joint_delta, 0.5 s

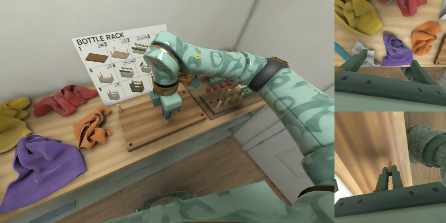R joints 93 23 -75 115 -141 131 122, 416 -58 115, 0 -1 -100, -98 -20 0, 10. L joints 148 72 -113 94 160 -142 77, 450 458 269, 0 0 -100, 0 -100 0, 110. Torso joints 238. Base. Camera 183 -14 444, 59 -12 -80, -20 -98 0

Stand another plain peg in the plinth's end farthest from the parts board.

R513293463406502465636490 L499500500500500501500500
